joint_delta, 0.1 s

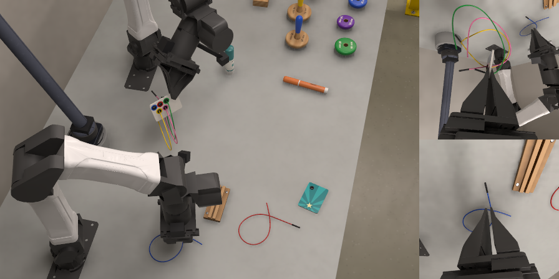R joints 20 -2 123 58 90 95, 288 -168 48, 1 1 -100, 96 27 1, 6. L joints 37 -6 98 80 44 -104, 226 56 197, -37 -63 -68, 65 -70 29, 2. Camera 544 -771 1278, -16 55 -82, 97 23 -4

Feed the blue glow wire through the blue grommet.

L500500500500500500498
